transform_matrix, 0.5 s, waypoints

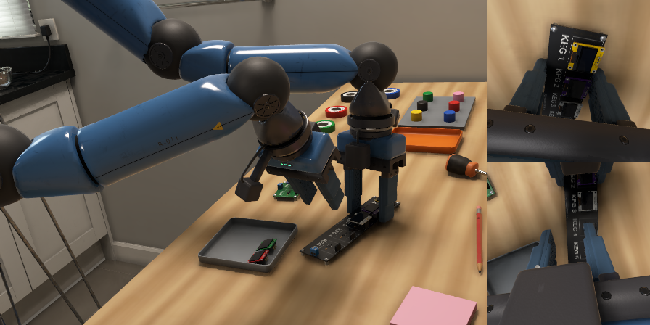R 584 108 78, 18 47 -87, 94 -35 1, 35. L 643 187 14, -5 -13 -99, 89 -46 2, 49. Camera 734 -580 433, -33 86 -38, 94 30 -14
right matrix: 0.302 0.935 0.184 0.584 0.811 -0.354 0.466 0.108 0.501 0.009 -0.866 0.078; gripper: 0.035
left matrix: 0.454 0.890 -0.047 0.643 0.881 -0.456 -0.127 0.187 -0.135 0.016 -0.991 0.014; gripper: 0.049

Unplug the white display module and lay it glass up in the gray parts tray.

right matrix: 0.383 0.887 0.258 0.632 0.736 -0.462 0.495 0.142 0.558 0.000 -0.830 0.047
left matrix: 0.452 0.890 -0.063 0.638 0.881 -0.456 -0.126 0.186 -0.141 0.001 -0.990 0.000; gripper: 0.039
